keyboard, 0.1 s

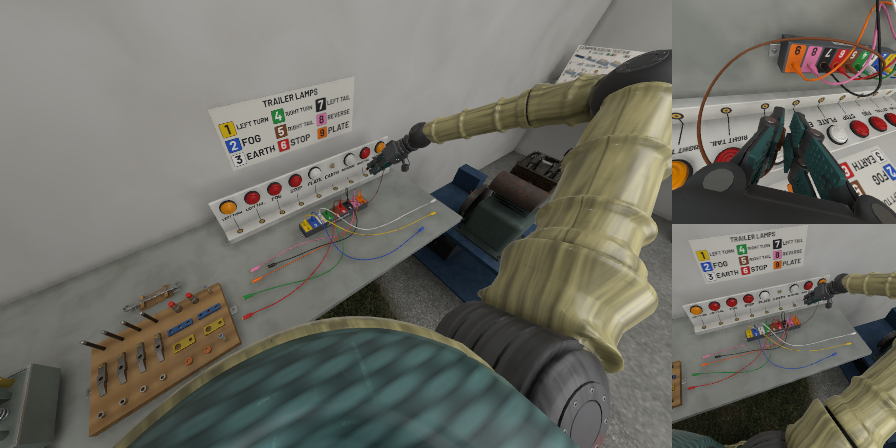R 161 571 816, -62 75 23, -75 -47 -47, 11. Base. Head -26 49. Camera 746, 0 76 66, 100 0 0

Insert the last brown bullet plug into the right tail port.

> d6 f1 w18 i2 q1 l5 x11
